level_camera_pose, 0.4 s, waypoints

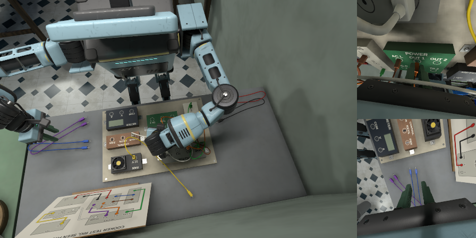R -485 708 244, 17 98 2, 16 -1 -99, 25. L -72 862 334, 5 79 61, -100 -1 10, 11. Base. Camera 932, 0 91 40, 100 0 0
R379677311517598502516499401025 L482715333505579561400499510011 B500500500

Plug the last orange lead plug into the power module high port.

L482718334505579561400499510000
